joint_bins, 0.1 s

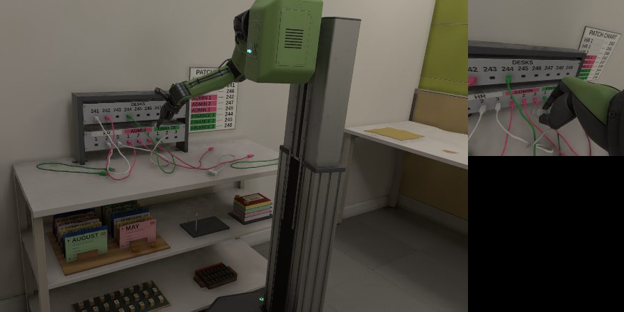R joints -30 57 113 -89 145, 318 -536 952, 39 -26 -88, -33 -93 12, 2, tips 15 35 124, 16 59 126, 7 45 63, -10 42 56. Torso joints 832. Base. Camera 590 1148 1352, -33 -90 -30, -94 33 7

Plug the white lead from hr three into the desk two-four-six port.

139 122 120 117 134 0 128 128 128 128 128 128 128 128 128 128 128 128 128 128 128 128
